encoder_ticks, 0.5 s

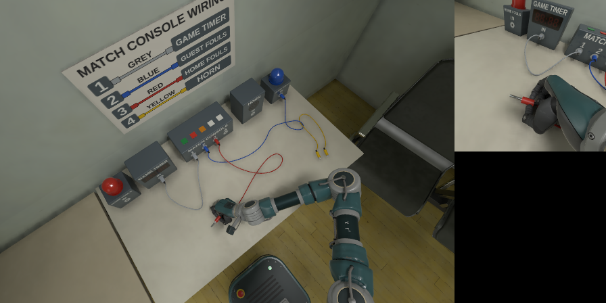R joints 67 53 -99 117 -148 39 -93, 473 -34 -5, -8 41 -91, 98 18 -1, 3, tips 18 33 105, 19 59 106, 6 43 72, -10 40 64, -21 40 58. Torso joints 615. Base. Camera 330 -31 1042, 33 -19 -92, -60 -80 -4
2814,2648,925,3383,363,2490,988,3,18,33,105,19,59,106,6,43,72,-10,40,64,-21,40,58,615,0,0,2048

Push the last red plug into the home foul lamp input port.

2831,2645,990,3457,359,2639,1109,0,18,36,104,19,55,106,6,43,66,-10,40,60,-21,40,55,615,0,0,2048
